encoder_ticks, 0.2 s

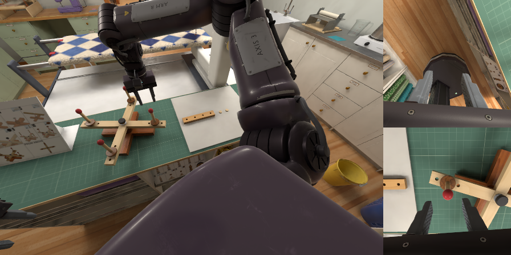R joints 124 29 -127 85 -74 31 -19, 553 -205 267, 0 0 -100, 35 94 0, 46. L joints 140 60 -129 127 -82 22 0, 383 266 263, 0 0 -100, 50 -86 0, 45. Torso joints 774. Base. Head -44 54. Camera 108 -50 656, 42 -41 -81, -69 -72 0
3463,2379,605,3015,1204,2400,1833,46,3646,2734,582,3490,1117,2300,2050,45,774,0,0,2048,1550,2663

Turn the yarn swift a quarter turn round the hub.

3469,2374,607,3009,1195,2409,1828,46,3645,2732,582,3487,1118,2300,2048,45,774,0,0,2048,1550,2663
